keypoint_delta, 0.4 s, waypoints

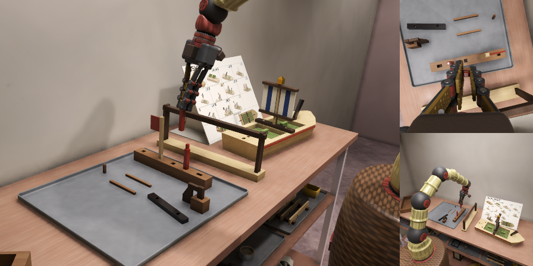R -20 338 1134, -23 95 -21, -69 -1 73, 11. Camera 562, 3 35 94, 100 -8 0

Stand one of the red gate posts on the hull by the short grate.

R565458553469499531499500525
